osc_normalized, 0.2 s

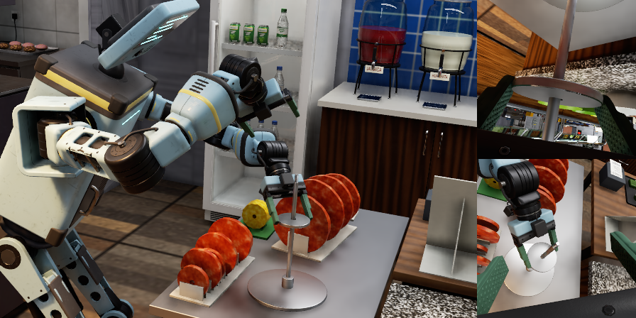R 560 -150 492, 34 66 -67, 87 4 49, 110. L 626 -83 217, 35 -69 -63, 89 45 1, 87. Base. Camera 641 -1656 869, -10 95 -30, 99 12 5

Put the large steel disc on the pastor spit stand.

[0.000, 0.000, 0.000, 0.000, 0.000, 0.000, -1.00, -0.004, -0.003, -0.288, 0.004, 0.003, -0.001, -0.40, 0.000, 0.000, 0.000]
